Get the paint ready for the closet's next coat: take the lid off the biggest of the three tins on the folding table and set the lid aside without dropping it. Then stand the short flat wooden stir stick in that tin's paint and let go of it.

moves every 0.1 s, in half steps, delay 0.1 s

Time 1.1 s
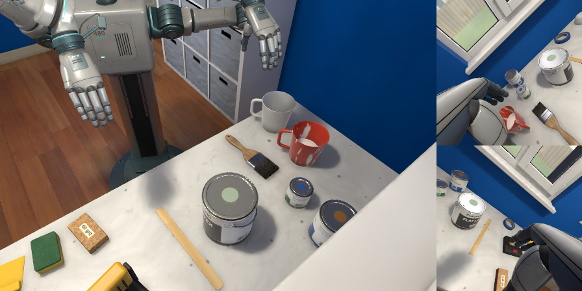C549 R433618382500600501550501414093t515490622i521603619m504605623r487605619l472601598e343569446 L530615435500600501449499586093t515510622i521397619m504395623r487394619l472398598e531623521

hold
R500506500 L500506500
R500518500e500518500 L500518500e500518500
R500534500e500536500 L500534500e500534500
R500546500e500544500 L501546498e500544500
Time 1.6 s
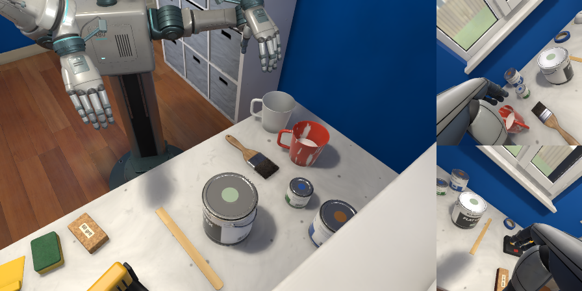C549 R432622382500600501551501414093t515490622i521603619m504605623r487605619l472601598e343573446 L530618435500600501449499586093t515510622i521397619m504395623r487394619l472398598e531626521

R500554500e499546497 L501556498e501550503
R500550500e499544497 L500550500e501548503
R500542500e500540500 L499540502e500542500
R500536500e502540501 L499536502e500538500
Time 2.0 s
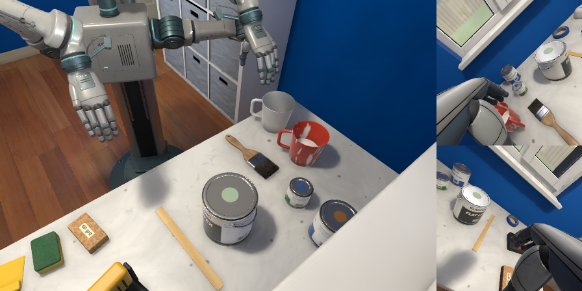C549 R433633382500600501550501414093t515490622i521603619m504605623r487605619l472601598e343582445 L530629435500600501449499586093t515510622i521397619m504395623r487394619l472398598e531636521

R500534500e502540501 L500536500e501538498
R500526500e501536503 L501528498e500530496
Re501520503
hold
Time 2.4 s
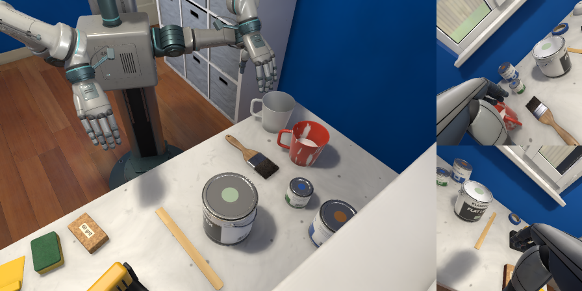C549 R433639382500600501550501414093t515490622i521603619m504605623r487605619l472601598e343590446 L530635435500600501449499586093t515510622i521397619m504395623r487394619l472398598e531643521

hold
hold
L500502500
hold
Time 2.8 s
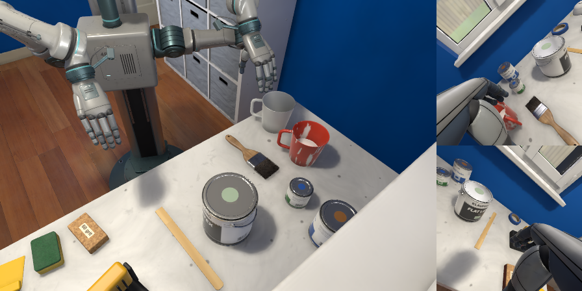C549 R433638382500600501551501414093t515490622i521603619m504605623r487605619l472601598e343589446 L530635435500600501449499586093t515510622i521397619m504395623r487394619l472398598e531642521

Li499500500m500507501r500502501
Li497500500m500531498r500521503l500508504
Li495500500m501550485r500546496l502530507
Lm502554472r503565471l507557493
Li497500500m502537471r504550461l509558472
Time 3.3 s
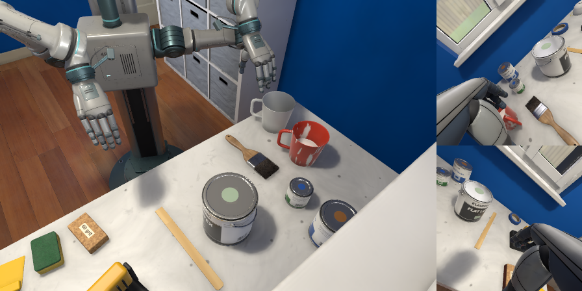C549 R432638382500600501551501414093t515490622i521603619m504605623r487605619l472601598e343589446 L530635435500600501449499586080t515510622i517397619m505435617r487427621l473417605e531642521

Lr503528463
Lr502509481l504515477
Lm500504493l502503493
R503500499 Lt500493500i500506502m500503494r500501497l502501495
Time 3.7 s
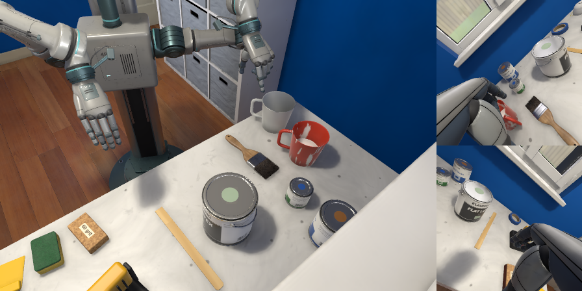C549 R432638382500600501551501414093t515490622i521603619m504605623r487605619l472601598e343589446 L530635435500600501449499586066t515510622i516397619m506461592r491468581l480467575e531642521

R507502495502502497500 L500504493498504499500t500488500i500511503r500500498
R513506489505502491500 L499508481497510498500t500488500i500511503l501500497
R523510481509504484500 L499512467497516498500t500491498i499510499
R531516474514508480500 L497516457495522497500t500490491i500511489
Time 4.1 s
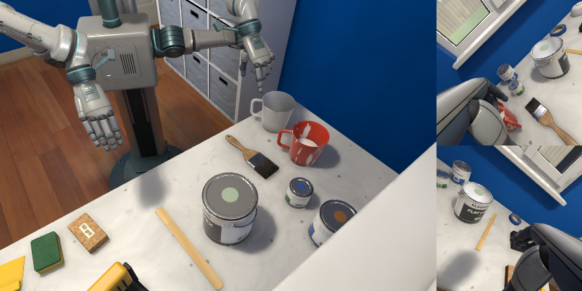C549 R435639381504600503550501413093t515490622i521603619m504605623r487605619l472601598e344591443 L529636432501600499454501589048t515498622i516407622m506464587r491469579l481467571e531642520

R540520470517508475500 L496522447493528496500t500489487i501512484
R545520466517508471500 L498524441490530497500t501489487i502510486
R547522463517510466500 L495524437488532497500t501488490i501510492
R547522463517510466500 L496524435488532497500t501489494i501510498
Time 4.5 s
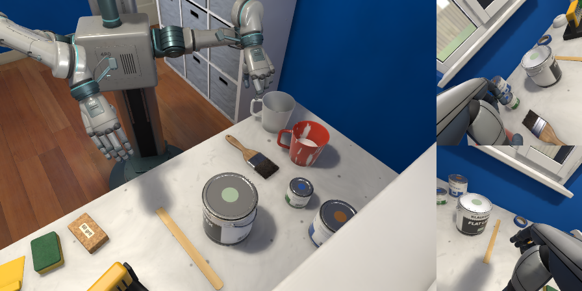C549 R444643375523596514544503410093t515490622i521603619m504605623r487605619l472601598e348599435 L529640420502600494473506596027t516485609i516422607m506464587r491469578l481467571e532641518

R547522463516510468500 L496526435489534498500t501495498i500501499
R549522464515510467500 L498526436489534498500t501489497i502510496m500501498r500501497l501501498
R548524466515510467500 L497524438489532498500t501497499i501504500m500499500r500500499l501500500
R548524466515512467500 L495526437488532500500m500500501
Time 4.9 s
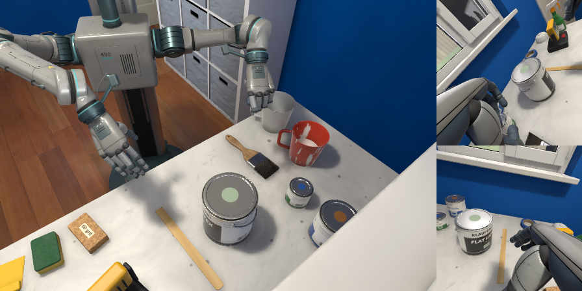C549 R456648367547585523538504408093t515490622i521603619m504605623r487605619l472601598e351609427 L528645406500599486498514599011t517474604i518431604m506464586r492469577l482468570e532638514

R545524466515512467500 L497524438488532500500t500499499i500503500m500500501
R548524466513510466500 L498526436487534502500t501485494i503516491m500501497r500501497l501500498
R548524466511510465500 L496526435489534503500t499500500i500501500m500499500r499500500l500500501
R549524464511510465500 L496526435489532503500t500503501i499495502m500499501r500500501l500500501
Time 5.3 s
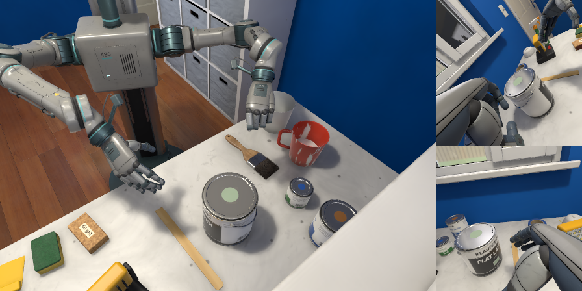C549 R467652360568569527532505405093t515490622i521603619m504605623r487605619l472601598e356620421 L527651392495598479522521595000t518466601i520441601m506465585r492469577l482468569e531633505

R548526466511510465500 L496526435489532503500t500508503
R550526467511510465500 L498526436489534503500
R550524469511510465500 L498526436491532504500
R549524468509510466500 L499524439491530504500
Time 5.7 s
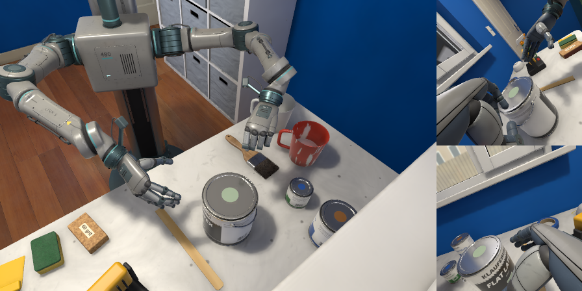C549 R478657353584547526527506404093t515490622i521603619m504605623r487605619l472602598e364635417 L526656378487596475543529585010t518473604i518432605m506463587r492469578l481468571e528631490

R543524470507510469500 L497522445491528504500
R536520475506510474500 L497520454494524503500
R525512485504506481500 L498514468496518502500
R515508490503504488500 L498508480496510502500
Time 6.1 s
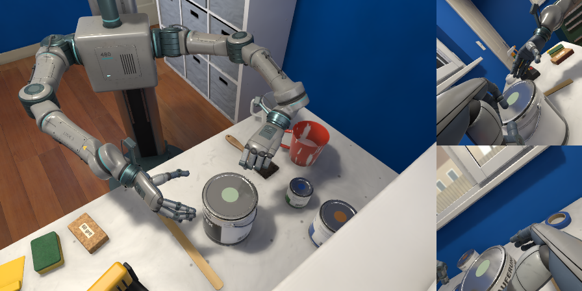C549 R487660347594526523522506403093t515490622i521603619m504605623r487605619l472602598e373648418 L525660367478594473558534574010t518473604i518432605m506463587r492469578l481468571e521633474

R506504494 L501502491497504501500
R503500499501502498500
hold
R500500500
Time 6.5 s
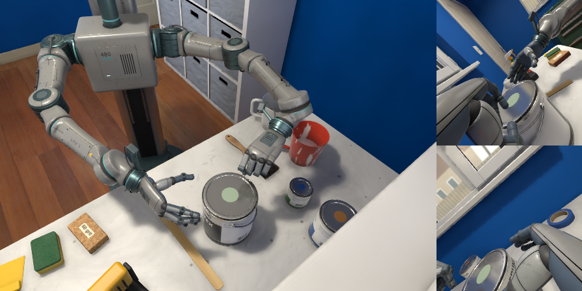C549 R489661346595522521521506402093t515490622i521603619m504605623r487605619l472602598e374650418 L525661365477593473560536571010t518473604i518432605m506463587r492469578l481468571e520634471

hold
R502502501
R506506501 L500502500
R511512502 L498506499
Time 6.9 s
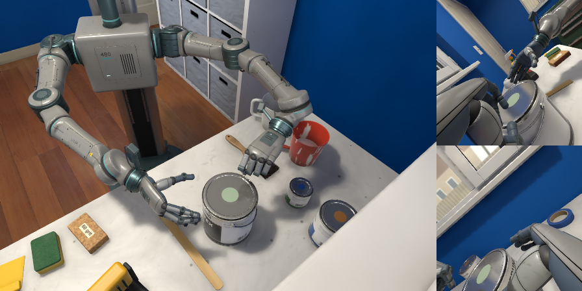C549 R489661346595523521520506402093t515490622i521603619m504605623r487605619l472602598e375650418 L525661365477593472560536571010t518473604i518432605m506463587r492469578l481468571e520634471

R518518501 L498512499
R522522501 L497514498
R524518502 L497516498
R520512502 L497516498
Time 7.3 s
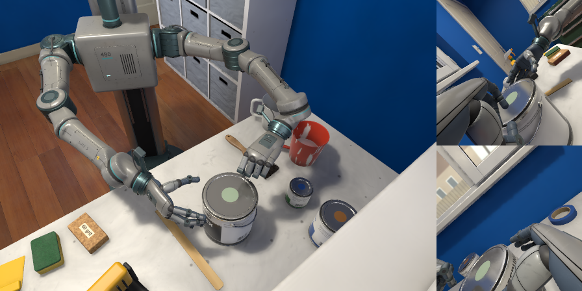C549 R494666346595523522521506402093t515490622i521603619m504605623r487605619l472602598e381653420 L524664365477593472560536571010t518473604i518432605m506463587r492469578l481468571e520635472

R517504503 L497514498
R514502504 L497514498
R511500502 L497510501
R506500501 L497506501
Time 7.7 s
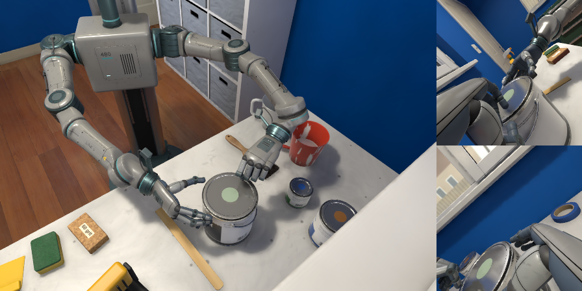C549 R497666347595523521521506402093t515490622i521603619m504605623r487605619l472602598e385654422 L523667365477593473560536571010t518473604i518432605m506463587r492469578l481468571e520636472

L500502500
hold
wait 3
L500504500
L500506500
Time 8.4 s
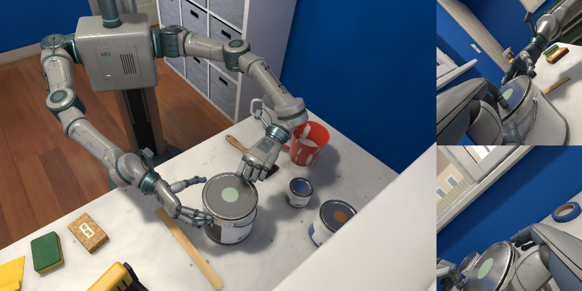C549 R497666347595523521520506402093t515490622i521603619m504605623r487605619l472602598e385653422 L523667365477593472560536571010t518473604i518432605m506463587r492469578l481468571e521636472

L500508500
L500510500
L500500500
hold
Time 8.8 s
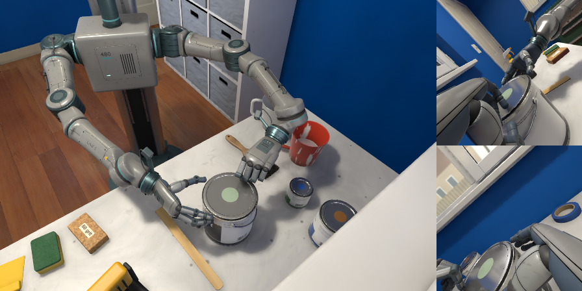C549 R497666347595523521520506402093t515490622i521603619m504605623r487605619l472602598e385653422 L523667365477593472560536571010t518473604i518432604m506463587r492469578l481468571e521636472

Li499500501
hold
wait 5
L500500496i500499500
R502500501 L501496494
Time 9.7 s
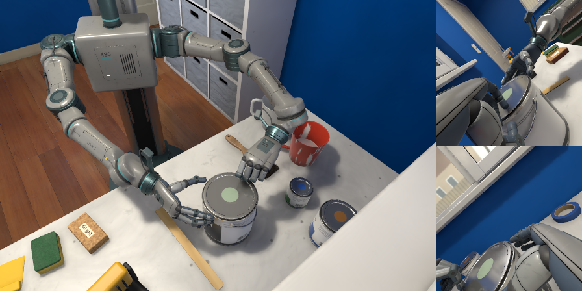C549 R497666347595523521520506402093t515490622i521603619m504605623r487605619l472602598e385653422 L523667365477593472560536571010t518473604i517432605m506463587r492469578l481468571e520636472

L498490492
R502500501 L496488491502500501500
L494492490
L493498489i500501500
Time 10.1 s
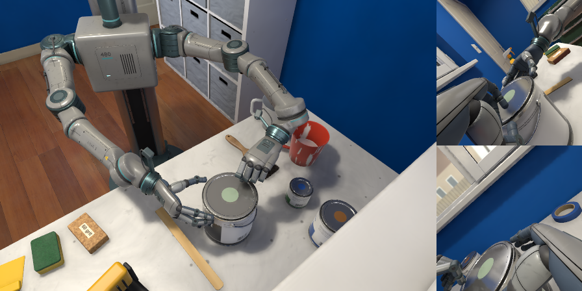C549 R497666347595523521520506402093t515490622i521603619m504605623r487605619l472602598e385653422 L523665363477593473560536572011t518473604i517431605m506463587r492469578l481468571e518635469

L492500490
R502500501 L495500493
L495500493
L492502490
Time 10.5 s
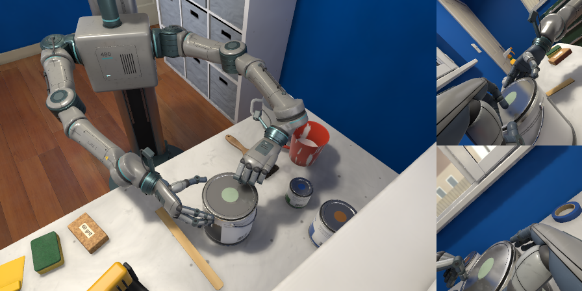C549 R498666348595523521521506402093t515490622i521603619m504605623r487605619l472601598e385653422 L522665361477593473560536572011t518474604i518432605m506463587r492469578l481468571e517635467

R500502500 L491504492t499499500
L491506492t498498500
L491508492
R501502498 L490510489
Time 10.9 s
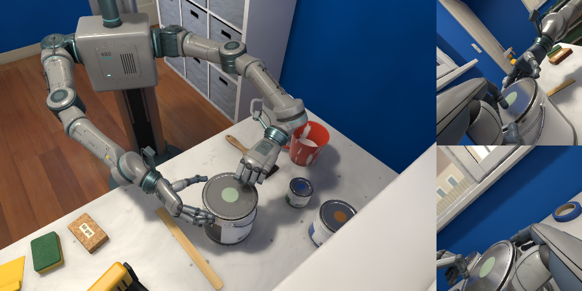C549 R498666348595523521520506402093t515490622i521604619m504606623r487605619l472602598e385653422 L522665361477593473560536572012t518475604i518432605m506463587r492469578l481468571e517635467

R501502498 Lt498497500
L490512489t498496500
hold
Rm500498500
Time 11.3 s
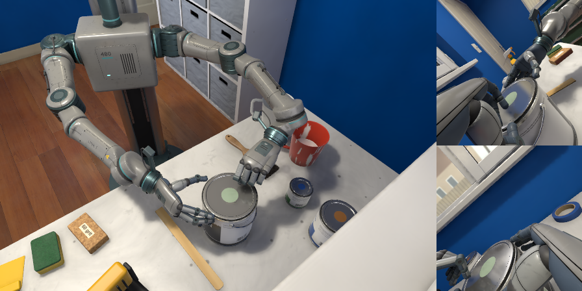C549 R498666348595523521520506402093t515490622i521604619m504606623r487605619l472602598e385653422 L522665361477593473560536572012t517475604i518432605m506463587r492469578l481468571e517635467

Lt499496500
Ri500498501
Lt499495501
Rm501498501 L490508489
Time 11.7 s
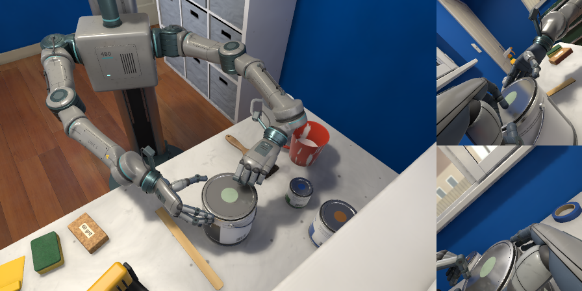C549 R498666348595523521520506402093t515490622i521604619m504606622r487605619l472602598e385653422 L522665361477593473560536572012t517474603i518432605m506463587r492469578l481468571e517635467

R504502500 L488506488
L486506487t500494501
R505504503 L487506486
R505504503 L486506485500502500500t500493500
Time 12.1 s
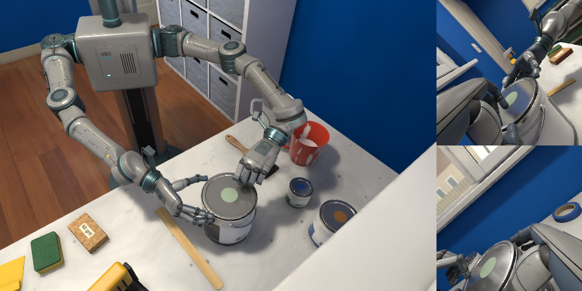C549 R498666348595523520520506402093t515490622i521604619m504606623r487605619l472602598e385653422 L522665361477594473560535572013t517475604i518432605m506463587r492469578l481468571e517635466

R507504504m500497501 L486506485t500492499
Lt500491499
Rm500496501 Lt500490498
hold
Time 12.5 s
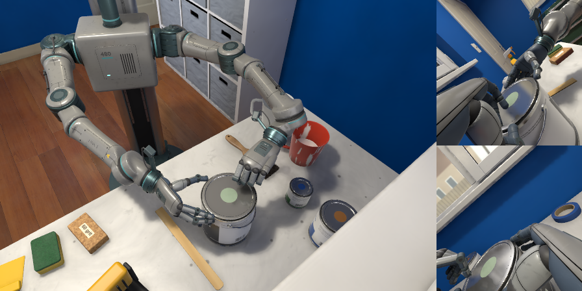C549 R498666348595523520519506402093t515490622i521605619m504607623r487605619l472602598e385653422 L521665360477594473560535572014t518477605i518432605m506463587r492469578l481468571e516635466

Ri500497501m500495501 L486508487t500489498
Lt500488497
Ri500496501m500495501 L485506486
R508502507m500494501 L483504485t499488497
R509502508 L482502483
R511504509i500495502
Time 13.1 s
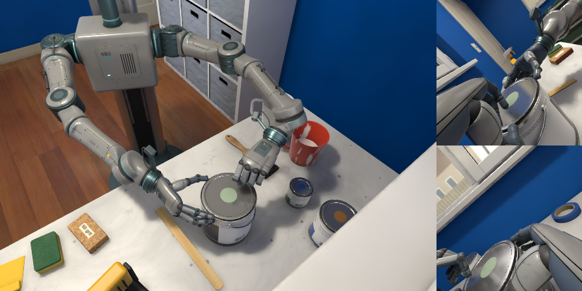C549 R498666348595523519519506402093t515490622i521605618m503607622r487605619l472602598e385653422 L521665360478594473560535572014t517476605i518432605m506463587r492469578l481468571e516635465

R512504512t500501500m501493502 L483500485
R514504515m501492502 L483500485
Ri500493502m501491502 L483500485
Lt501494499
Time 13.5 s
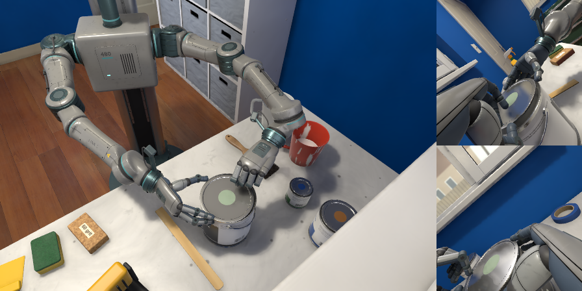C549 R498666348596523519518505402093t515490622i524603619m503608622r487606619l472602598e385653422 L519664358477594473560535571007t516469603i518432605m506463587r492469578l481468571e514635464

R511502513m502490502 L500502500t501497500
Ri496498500m502489502 Lt501501500
Ri496499500m502488502 L502502501t501505501
Rm502487503 Lt501506501
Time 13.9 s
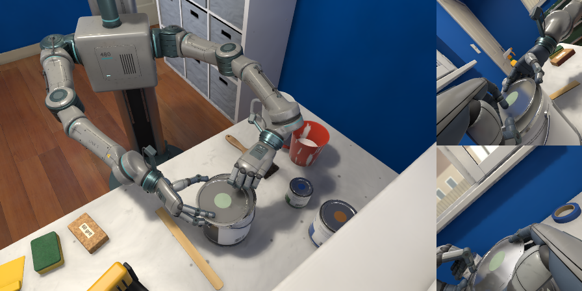C549 R498666348595523519519505402093t515490622i524601620m503609622r487606619l472602598e385653422 L518664357477594473560535572004t517467603i518432605m506463587r492469578l481468571e515635464

R511504513i495500500m502486503 Lt500506502
Rm502485503 Lt500505501
Ri494499500m503484503 Lt500504501
Ri494498500m503483503 Lt500503500
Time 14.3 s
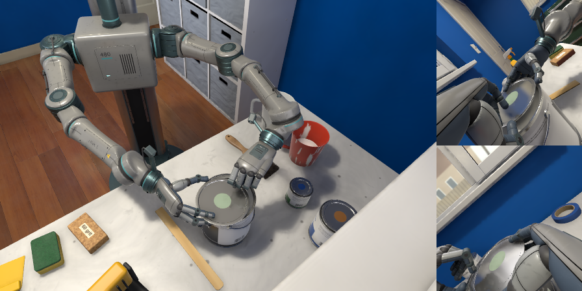C549 R498666348595523519519505402093t515490622i523601620m503609622r487606619l472602598e385653422 L518664358477594473560535572010t518473604i518432605m506463587r492469578l481468571e515635464

R513504514i494497500r500498501
Ri494496500m503482503
Rt500500501i493496501m503481503 Lt499501500
Ri493495501
